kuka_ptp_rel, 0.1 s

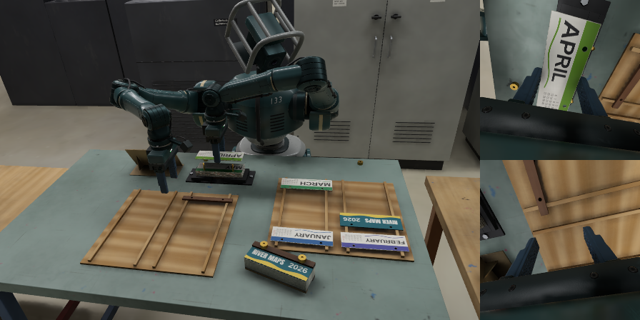R joints 122 44 -109 95 -68 92 -43, 473 -221 95, 1 0 -100, 100 2 1, 70. L joints 130 -5 -99 98 -51 74 4, 282 -114 84, 0 -1 -100, 100 0 0, 55. Torso joints 250. Base. Camera 1318 209 696, -84 -21 -51, -20 98 -7

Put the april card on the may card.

L: PTP_REL {A1 -0.18, A2 -0.03, A3 -0.21, A4 -0.36, A5 -0.09, A6 0.04, A7 -0.10}
L: GRIP(49.1)
